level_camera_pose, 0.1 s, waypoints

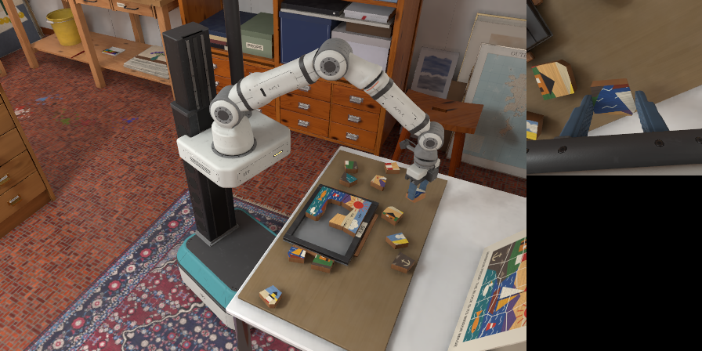R 468 991 1057, 0 100 0, 78 0 63, 51. Base. Camera 1078, -3 65 76, 100 4 0
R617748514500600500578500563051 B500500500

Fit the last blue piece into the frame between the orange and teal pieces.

R600747511500600500573500568039 B501500500
